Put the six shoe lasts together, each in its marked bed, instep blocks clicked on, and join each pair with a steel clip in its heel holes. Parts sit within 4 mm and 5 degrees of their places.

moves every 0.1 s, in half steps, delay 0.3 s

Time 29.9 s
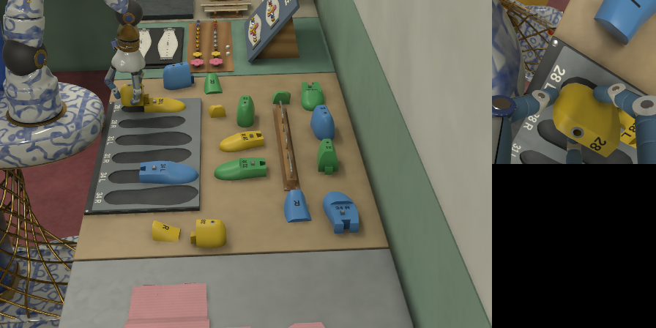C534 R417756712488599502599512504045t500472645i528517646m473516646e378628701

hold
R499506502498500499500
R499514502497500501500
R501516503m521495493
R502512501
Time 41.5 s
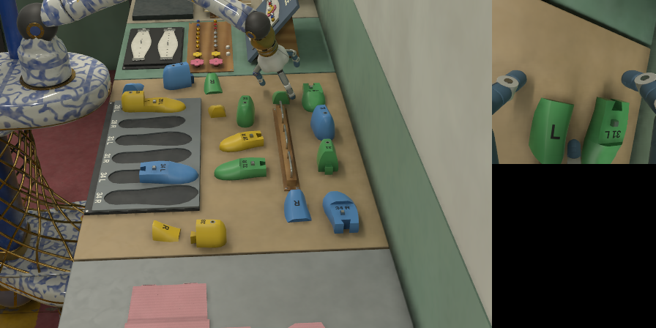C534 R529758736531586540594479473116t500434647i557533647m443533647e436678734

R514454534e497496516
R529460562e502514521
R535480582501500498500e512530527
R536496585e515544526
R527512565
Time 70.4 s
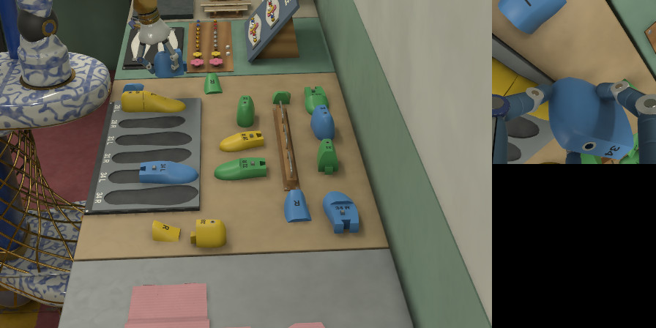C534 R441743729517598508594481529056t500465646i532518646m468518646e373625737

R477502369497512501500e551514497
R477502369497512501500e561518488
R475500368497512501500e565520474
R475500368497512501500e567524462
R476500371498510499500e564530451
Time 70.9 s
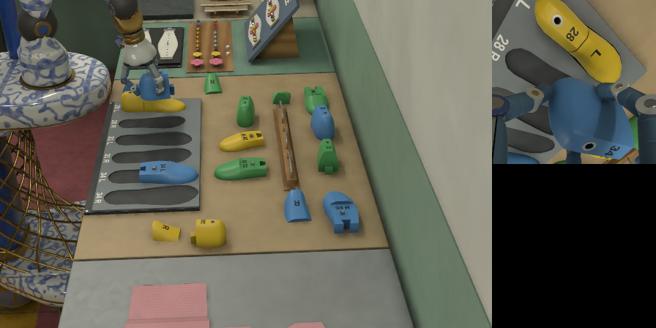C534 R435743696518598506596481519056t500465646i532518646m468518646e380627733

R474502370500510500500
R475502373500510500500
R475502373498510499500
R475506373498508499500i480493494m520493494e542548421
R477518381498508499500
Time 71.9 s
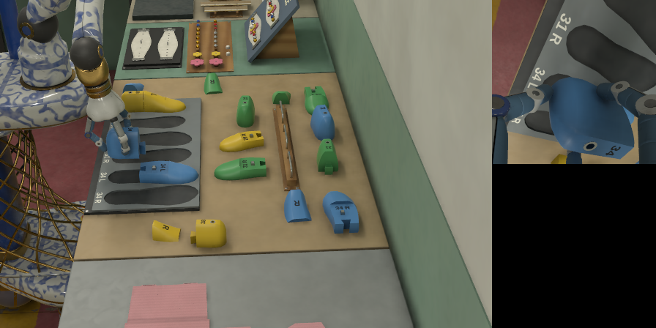C534 R422747631518598503598482503057t500465646i532518646m468519646e407647700

hold
hold
hold
hold
R504502501499502497500
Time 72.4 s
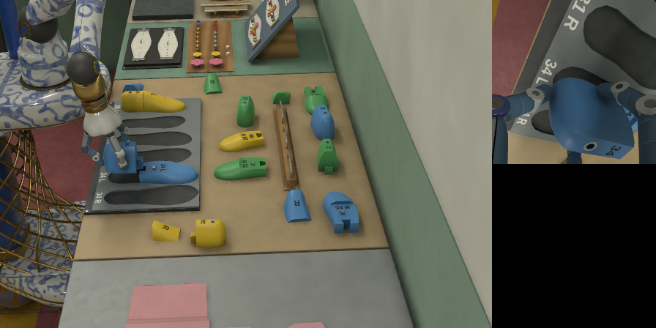C534 R421752626518598502598482503057t500465646i532518646m468519646e408650695

R506506502497502495500
R504506501
R501504503
R500504500
R500506500
R500508500i479493494
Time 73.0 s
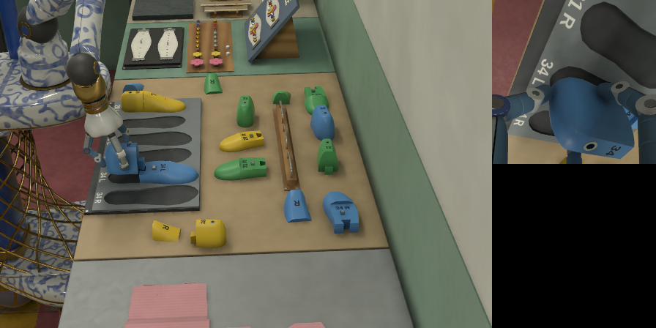C534 R422753626520598501598480502057t500465646i532518646m468519646e408650695

R500508500
R500506500
hold
hold
hold
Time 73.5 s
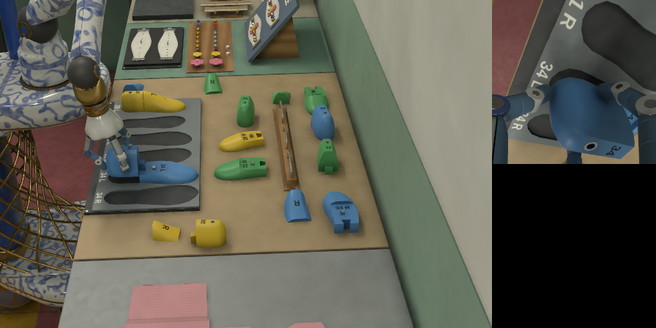C534 R422755626520598501598480502057t500466646i532519647m468519646e408651695

R499508502501500498500
R499518502
R499520502
R500514500e508508496
R498510499e507506498
R498506499i478493493m521492493e504504499
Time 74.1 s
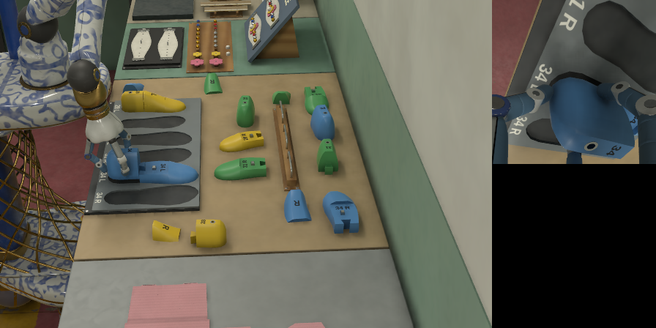C534 R422758627521598501598479502057t500466646i532519647m468519646e408652693

R498502499
hold
hold
R500500500t500505498i489496497m511496497
Rt500499500i500499500m501500500
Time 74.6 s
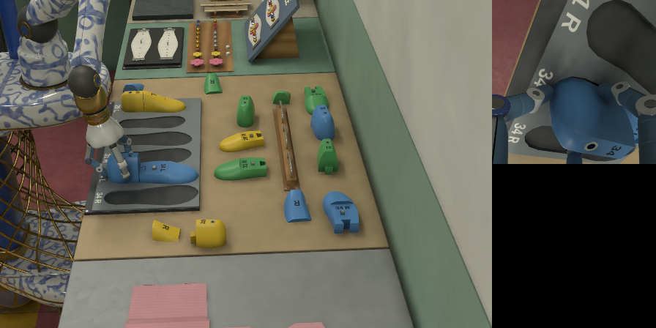C534 R422760626521598501598479502056t500466646i532519647m468519646e410653693

Ri501500500m499500500
Rt500498500i501501500m499501500
Rt500498500i501501500m499501500
Rt500497500i502502500m498501500
Rt500493501i506503500m495503500
Rt500493501i505503500
Ri503501500m497501500
Rt500495501
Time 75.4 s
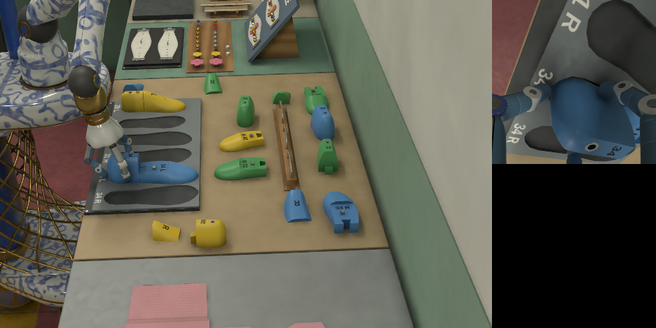C534 R422760626521598501598479502064t500462646i535521647m465521647e410653693

R500490500t500495500
R500470500
R502444501499496497500t500494500i504502500m496502500
R502422501499492497500t500495500i505503500m495503500
R522414503497486495500
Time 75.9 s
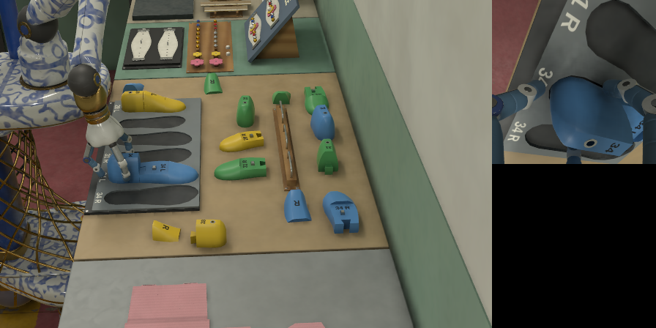C534 R422759626521598501598479502074t500455647i539522647m461522647e409653693

R556418507494476492500e488476530
R591440510492468491500
R616470512491462489500
R626494513489458488500
R630502514488456486500
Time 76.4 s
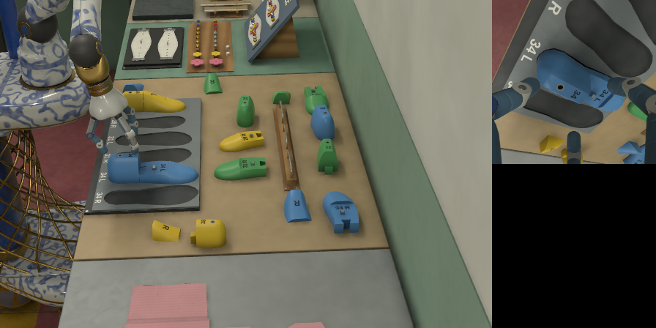C534 R430739627526597500595475516085t500449646i544525647m456525647e405645699

R631502517486456485500e531530495
R630502514484456484500e533534494
R632502515484456484500e534538492
R630502514482458484500e533542488
R630506514482460484500e534550486
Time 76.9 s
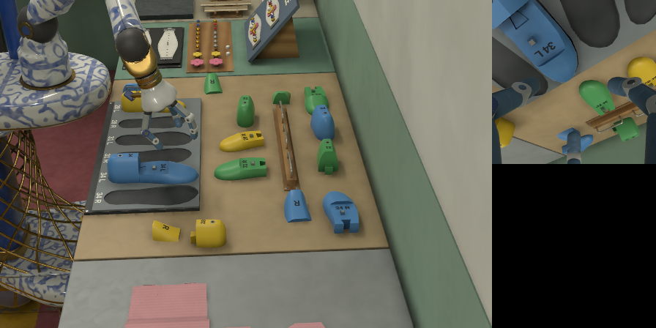C534 R463737631535594502579470553085t500449646i544525647m456525647e410650700

R629514516484464484500e538560481
R608536511486468485500e534562479
R573572507487472488500
R535582501490482491500
R513570500494492494500
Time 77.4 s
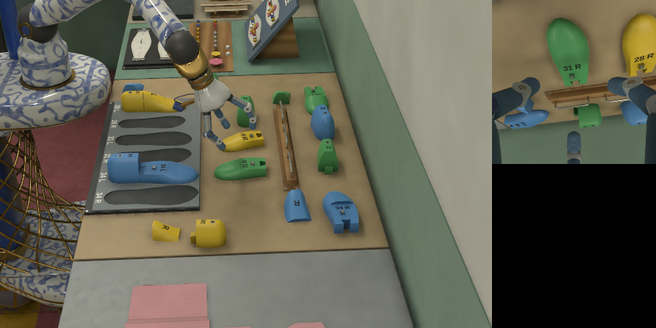C534 R496739634545589502551472581085t500449646i544525647m456525647e420663696

R502544501
R498520499
R498506499
hold
hold
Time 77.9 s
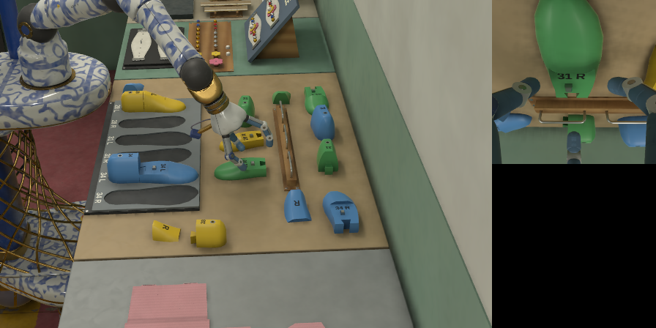C534 R504754634549587502540475588085t500449646i544525647m456525647e424673692

R497514497501500503500
R495530494503500505500
R497536495
R499532497t500503500i498499500m503499500
R496520501t500505500i496498500m504498500
R494510500t500505500m504497500
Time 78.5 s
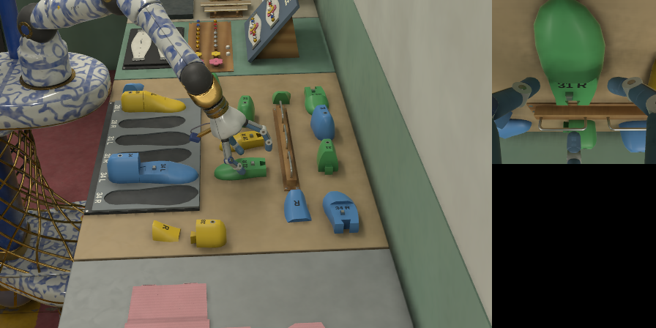C534 R503757634548588503541475588085t500449646i544525647m456525647e425675691

Ri496498500m504498500
Rt500507500i491494499m509495499
Rt500512498i484490497m515491497
Rt500514497i483489496m515491496
Rt500517497i482486495m514492496
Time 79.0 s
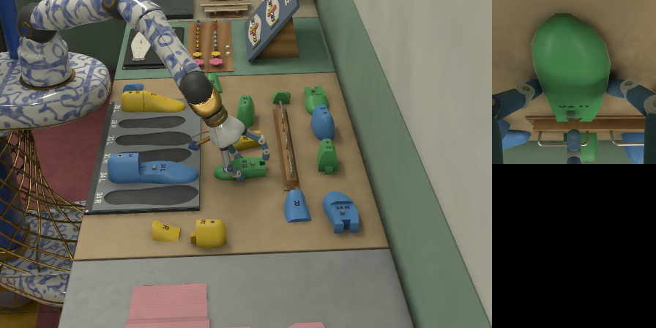C534 R502762633547588503541475588077t500454646i541524647m460523647e425677690

Rt500517497i484483495
Ri485482495m505497499
Ri485480495m503498500
hold
Ri486479495
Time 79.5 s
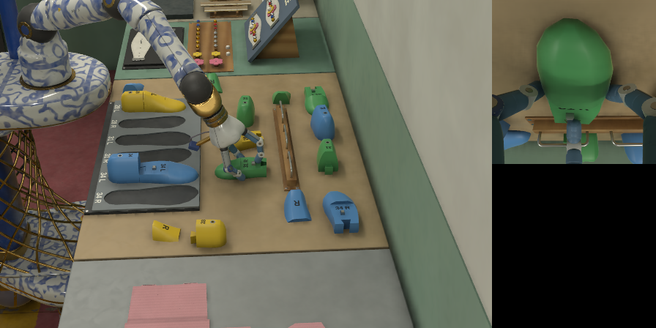C534 R502762634547588503541475588058t500458646i535526646m478513643e425677690

R498488499500504500500
R497470501500514500500
R488452505500534500500
R472442510499558502500i486479494m502499499e501434576
R458446514499574502500e503434597
R451458516499580502500e507450605
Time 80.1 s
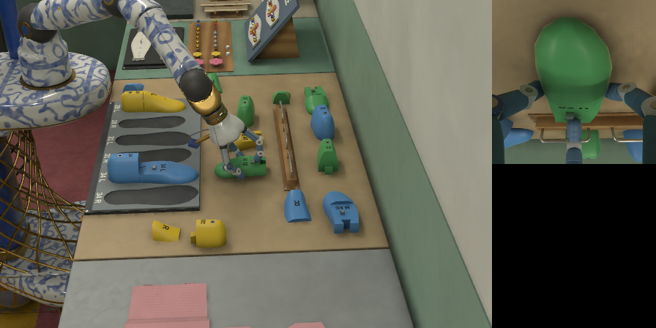C534 R502760633548588501544475586058t500457647i536525647m479513643e425675692

R447472515499582502500
R449482515497582503500i486479495m501500500
R451488516497582503500
R451494516499584504500
R451496514499584502500
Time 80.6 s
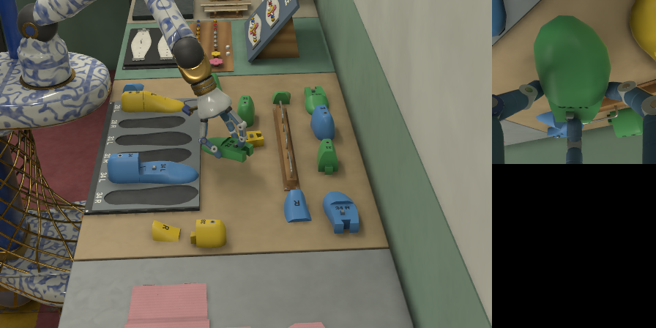C534 R491749636539588474587475543058t500457647i537524647m479513643e426661714

R454498513499584502500e535572568
R454498513499582504500
R452500512499584504500
R450500511499584504500
R451500510501582504500
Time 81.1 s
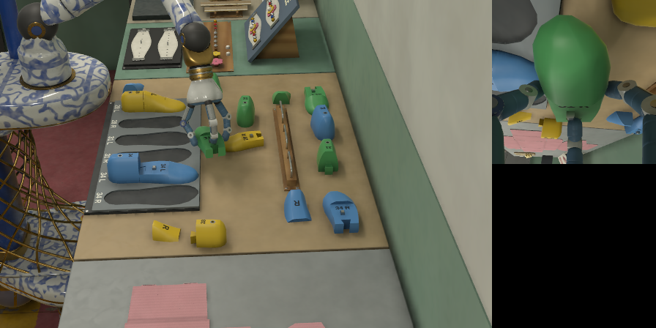C534 R478747640510589456594477474059t500457647i538523647m479513643e433670736

R451502510501582503500i485479494m499500500e516548476
R447502508501584503500e516546463
R444504510501584503500i484480494m502498499
R441506508501582503500
R436514509501582503500
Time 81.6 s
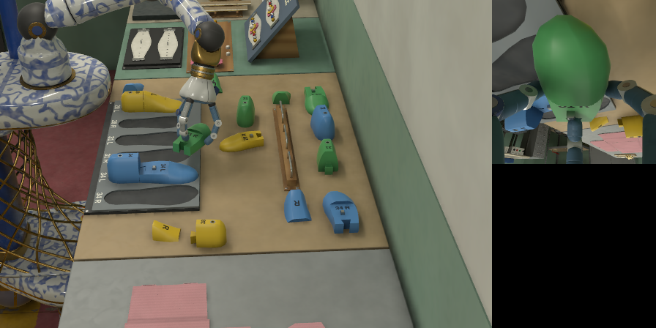C534 R465747643476589462552479417059t500457647i538523647m479513643e439685737

R434522510501582503500i485479494m500501500
R444530510501566503500e503524465
R462536507502540501500
R480530504502518501500i484480494m501498499
hold
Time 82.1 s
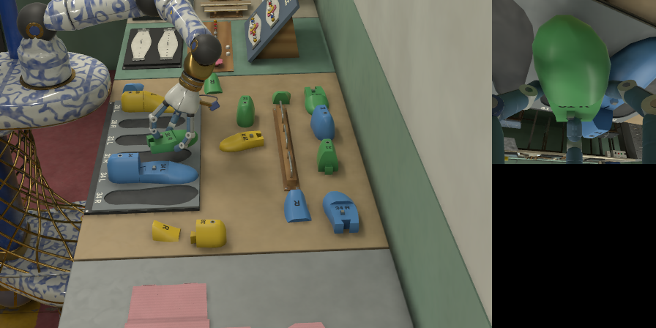C534 R449750647455589490482480404059t500457647i538523647m480512643e440691726

R497502501
R500498500500500500500m500501500
hold
hold
R501502503496504499500m501498500
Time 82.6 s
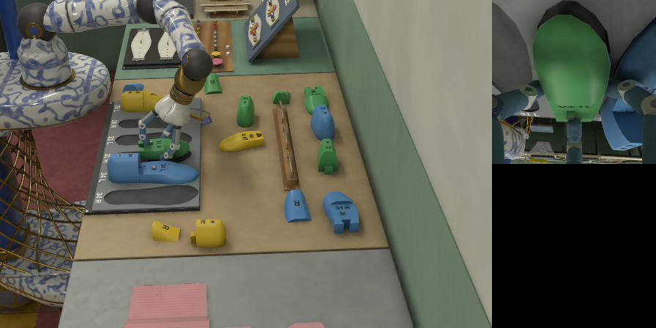C534 R443756648454589500464481408059t500457647i538523647m480512642e441694723

R503506505492508498500
R503510505492508499500
R501510503494506500500m500501500
R499510502
R499510502
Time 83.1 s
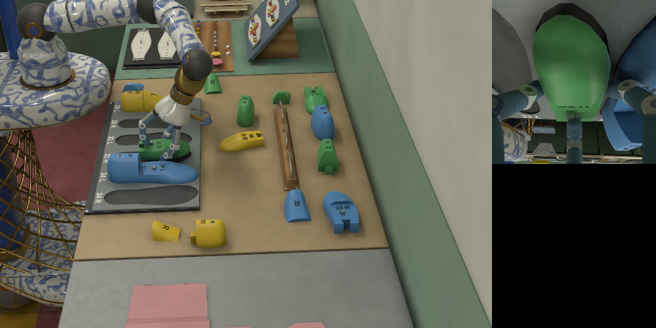C534 R444757648454589499461479410059t500457647i538523647m480512643e441695724

R500508500m501498499
R500506500
hold
Ri485479494m500501500
hold
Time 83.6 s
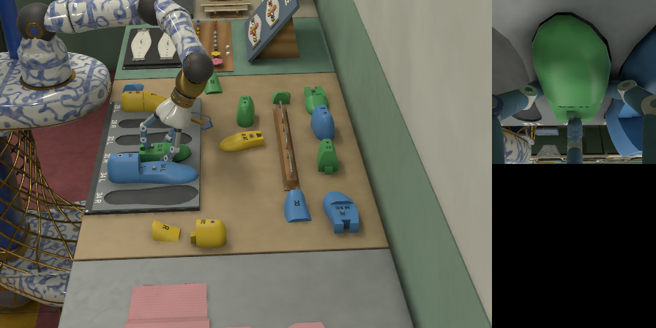C534 R444759649454589498459476412059t500457647i538523647m479513643e441696725

hold
R501498498i484480494m501498500
R501494498
R499490497
R498488499i485479494m500501500
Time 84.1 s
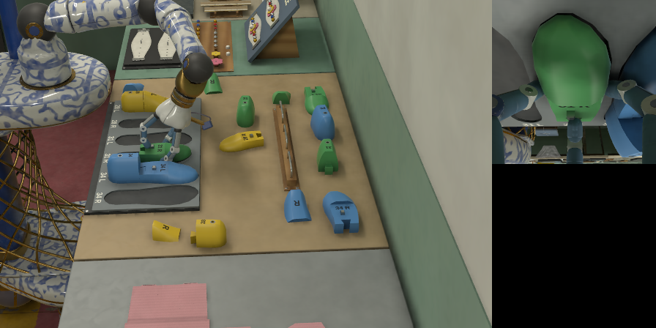C534 R444759649454589498459477412059t500457647i538523647m479513643e441696725

R500490500
hold
R500498500i484480494m501498499
hold
hold
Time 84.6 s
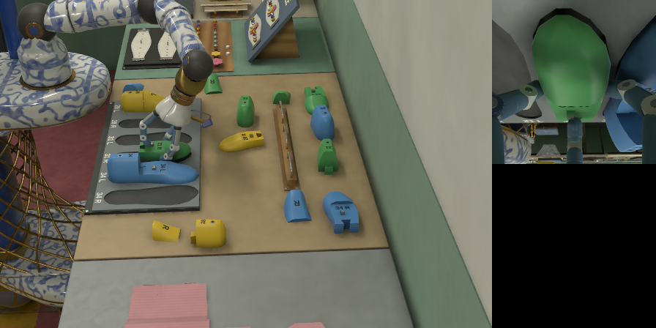C534 R444758649454589498459476412059t500457647i538523647m480513643e441695725

R499502502m500501501
R499504502501502503500
R499506502
R498508499m502498499
R498508499
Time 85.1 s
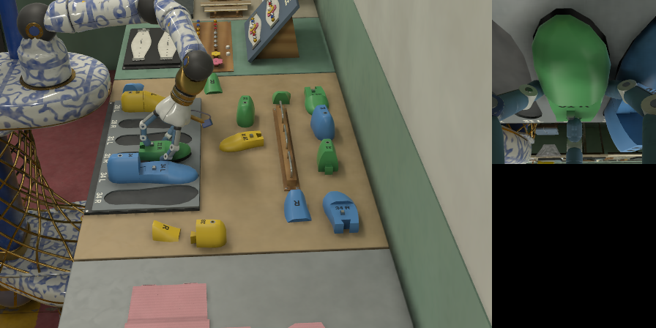C534 R444758649454589498459476412059t500457647i538523647m479513643e441695725

R500506500
Rm500501500
R501504498
hold
hold
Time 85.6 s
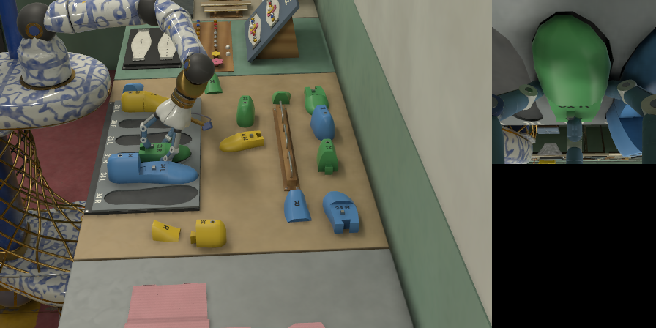C534 R444759649453588498459476412058t500457647i538523647m480512643e441696725

R501500498m501498499
R500494500
R500490500
R500486500m500500501
Re501502498
hold
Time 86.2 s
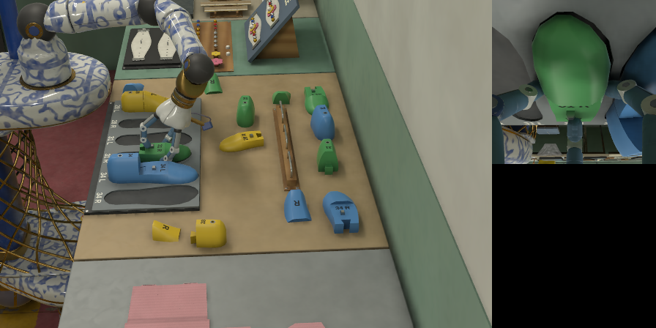C534 R444759649453588499459477412059t500456647i538523647m480513642e441696725

Rm502498499
hold
Rm500500499
hold
R499500497499498502500
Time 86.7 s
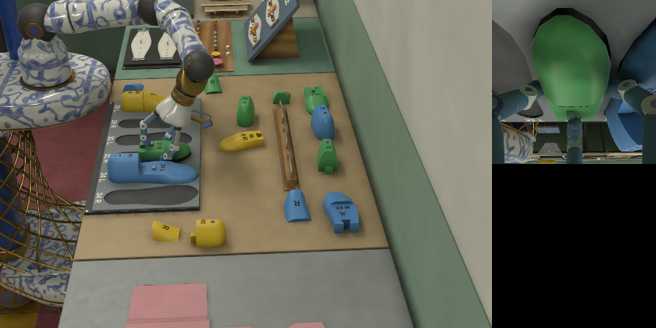C534 R444758649453588499459477412059t500456647i538523647m480513643e441696725

R499504497
R501508498m501498500
R500510500
R500508500
Ri485479494m500501500
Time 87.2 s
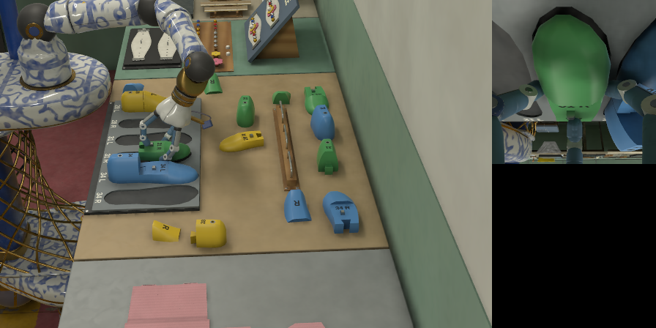C534 R444758649452588498460476412059t500457647i538523647m479513643e441697725

hold
hold
Rt500509499i491491498
R498502499t500499500i499500500m500499500
Ri501500500m499500500
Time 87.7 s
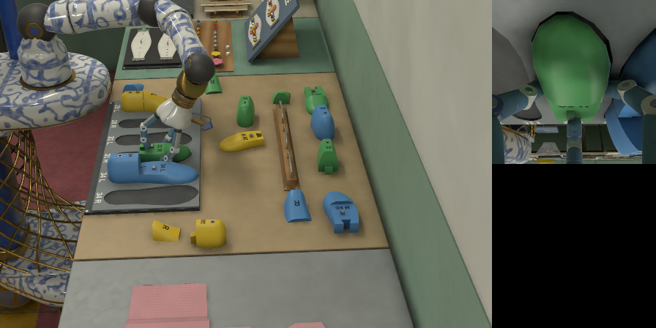C534 R444759649452588498460476412059t500456647i538523647m479513643e441697725

R499498497t500498500i502500500m498500500
R499482497t500498500i502501500m498501500
R502458501t500499500i501501500m499500500
R519434512498498493500t500495500i505503500m493504501
R541422528494496486500t500490500i509505500m481511503e494458532
R571436548492494479500t500485499i514507499m474515503
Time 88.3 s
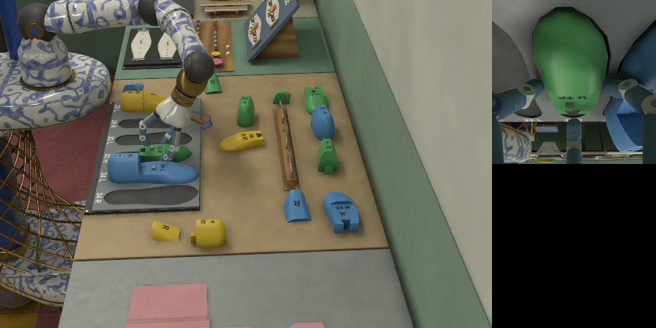C534 R444757649452588498460476412063t500454647i540524647m478513643e441696725

R594462561491494474500t500483499i516508499m474515502
R608482570491492470500t500486500i513507500m480512501
R611492573488490467500t500493500i507504500m488507500e492488565
R611498573486490464500t500499501i501501500e488494572
R609500572487490462500t500501500e486500569
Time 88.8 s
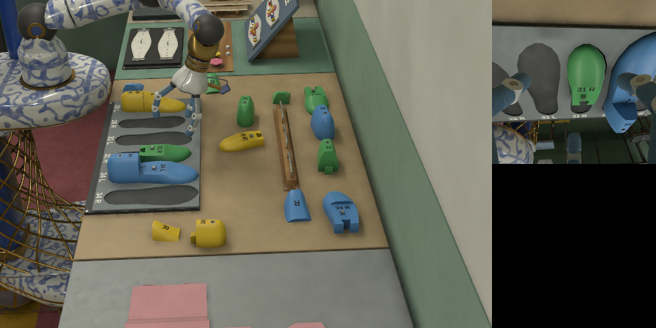C534 R460743659468594491460477411107t500436646i555532647m451529647e439686734

R607500572485488462500
R611502573483488461500m499500500
R611502573483488461500
R611502573483488461500e486522558
R609502572483488461500e487532555
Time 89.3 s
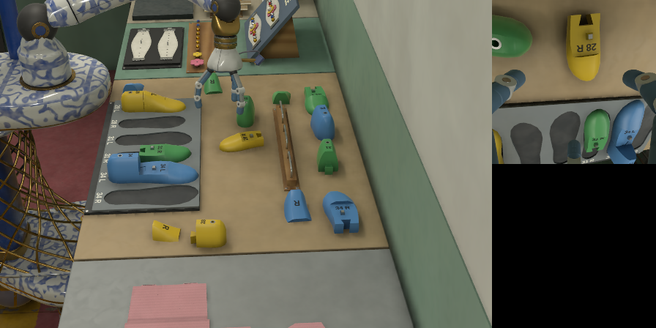C534 R490742677499597476461478411118t500433647i558534647m443533647e436685751

R611504573483488461500e489538547
R610502571482488463500e493540536
R611504573482488465500e498546525
R611506573483490467500e503556511
R608510570484492470500
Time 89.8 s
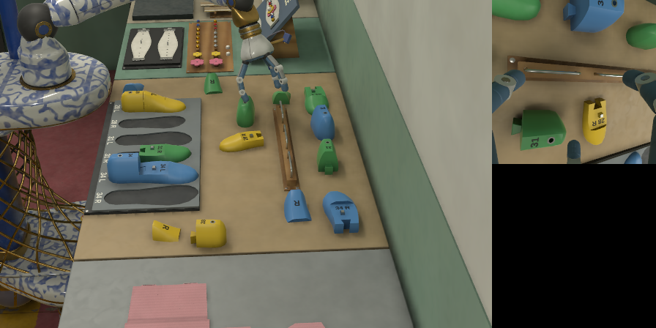C534 R520742695533587463462477411118t500433647i558534647m442533647e433691764

R605522567487492475500
R591534558490492480500
R561544538
R532544519
R513528504
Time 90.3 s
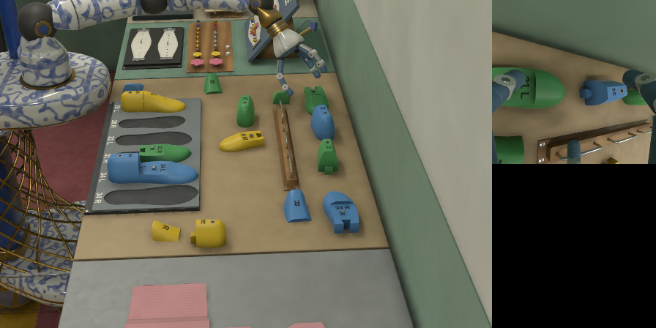C534 R548744712554571455462473412118t500433647i558534647m442533647e435704764

hold
hold
hold
hold
hold
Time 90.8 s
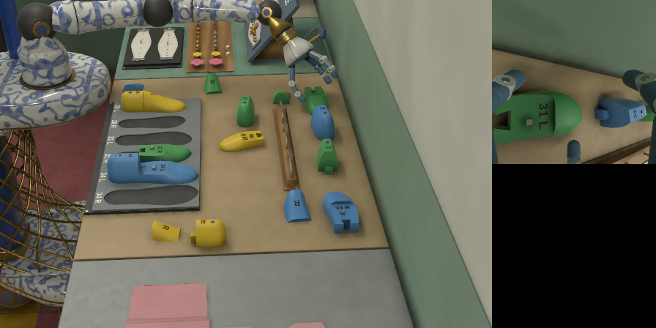C534 R555751716557568454462473412118t500433647i558534647m442533647e438711756

hold
R501498498
hold
R500498500
hold
R500502500
R497512497499502497500
R493524496
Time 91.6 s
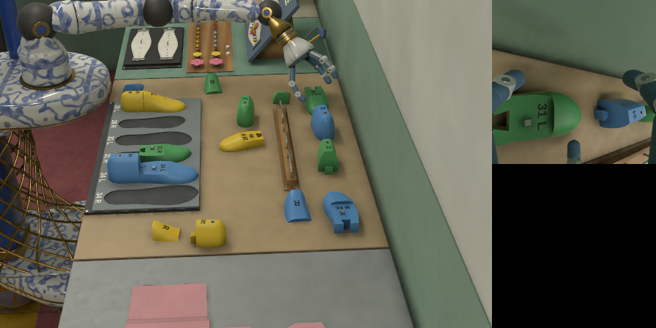C534 R555751716558568454462473412118t500433647i558534647m442533647e438710756

R494530498
R497526501500498500500
R500516500500492500500
R500504500500484500500
R500498500500476500500e493492523
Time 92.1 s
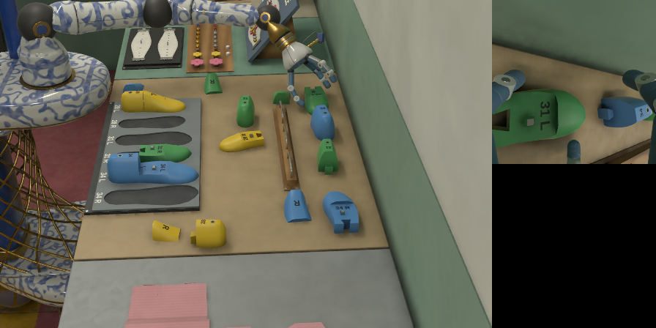C534 R554755716558567454461473412118t500433647i558534647m442533647e437713758

R502498501500474500500
R502500501500472500500
R502498501500468500500
R502498501499466502500
R502500501499466502500
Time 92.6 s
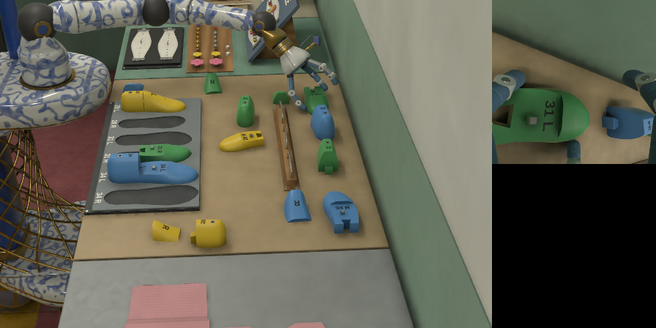C534 R555757716564567463475473407118t500433647i558534647m442533647e436712762

R502500501500464500500
R501500503500462500500
R501500503499462502500
R501500503499464502500
R501500503500464500500
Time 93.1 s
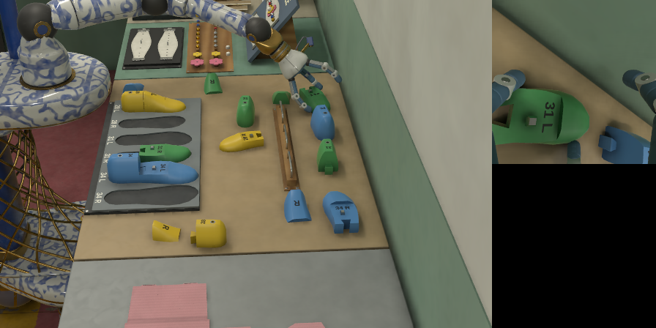C534 R556757717572567484504473404119t500433647i558534647m442534647e437703760

R501500503500464500500
R501500503500464500500
R499500502500466500500e512506456
R499500502500468500500
R499500502500470500500
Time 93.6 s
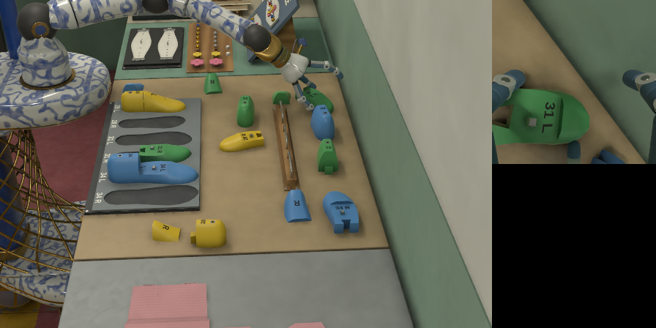C534 R556757719574567507534472410119t500433647i558534647m442534647e439699751

R499500502500474500500
R499500502502480501500
R500498500502498501500
R501496496500514500500
R500496500500516500500
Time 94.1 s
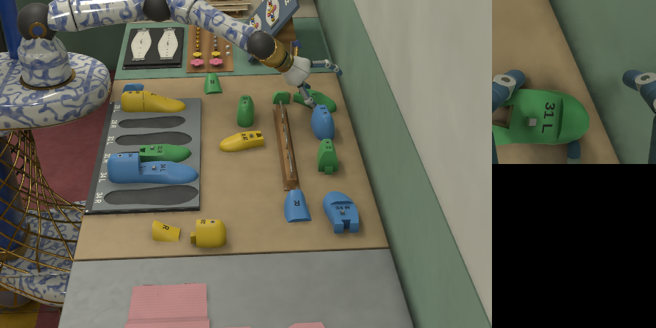C534 R556757720569567526557471423119t500432646i558534647m442534647e441700740

hold
hold
hold
R500482500496498499500t500503500i499499500m502499500
R500466500488494498500t500509500i494496500m507496500e496490513
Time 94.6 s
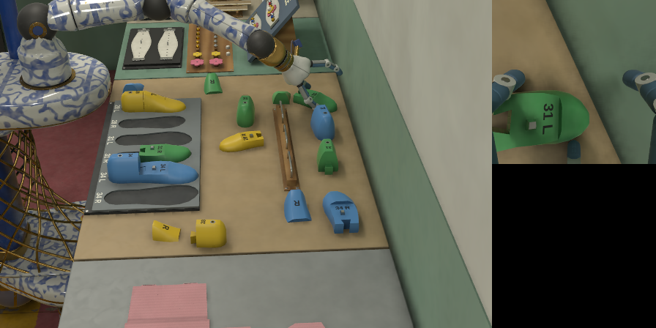C534 R556756720570567524554472421119t500432646i558534647m442534647e441700742

R499456502465484497500t500512500i491494500m510494500e494488525
R501458504440472496500i491494500m510494500e492492537
R501458503428464496500t500506500i491495500m504498500
R499464502423462499500t500504500i496498500m504498500
R499468497422462502500t500504500i496498500m504498500
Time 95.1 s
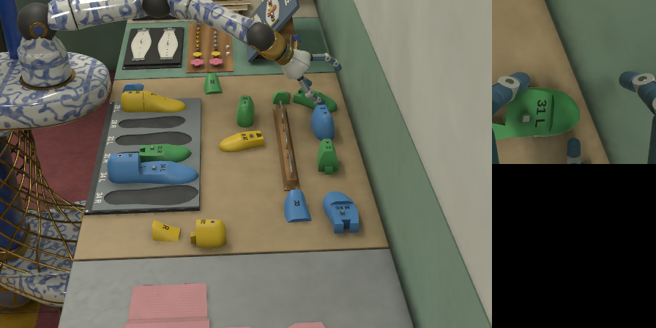C534 R556751720570569520558463427105t500440647i553531647m447530647e440698744

R497478495425462505500t500497501i496498500m506496500
R496498492425462510500t500497500i499499500m501499500e495528528
R497520497427460512500t500502500i499500500m501500500
R497534501426460516500t500506499i494497499m506497499
R500536500431464518500t500502500i500500499m500501500
